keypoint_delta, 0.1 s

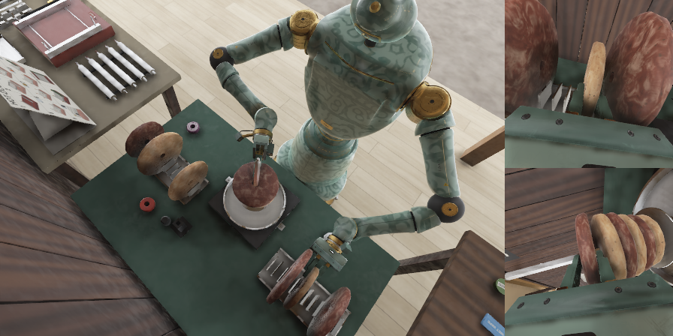R 36 805 357, -15 16 -98, 3 99 16, 28. L 212 928 51, -68 13 -73, -73 -1 68, 18. Base. Camera 1018, 3 90 43, 100 -3 0

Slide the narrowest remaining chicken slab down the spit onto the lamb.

R495485511492531503495520511 L515466515513500489487500513 B500500500
